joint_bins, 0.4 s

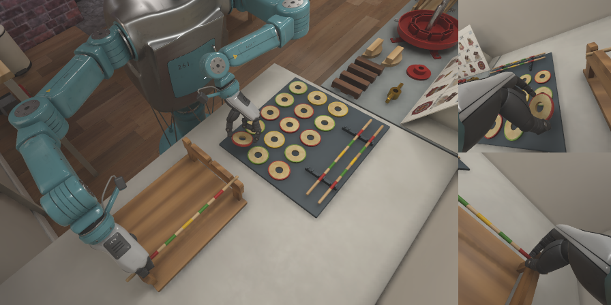R joints 111 60 -88 65 91 -61 -3, 666 -470 105, 0 0 -100, 99 12 0, 0, tips 16 37 124, 16 56 125, 6 44 67. L joints 112 1 -93 98 62 -99 137, 521 -68 72, 10 -26 -96, -82 -57 7, 41, tips 15 -8 125, 15 -84 126, 6 -44 67. Torso joints 168. Base. Camera 921 -379 742, -47 30 -83, 62 78 -7

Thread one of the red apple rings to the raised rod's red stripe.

128 128 128 128 128 128 128 0 128 128 128 128 128 128 128 128 128 110 179 130 156 68 211 127 70 128 128 128 128 128 128 128 128 128 128 128 128 128
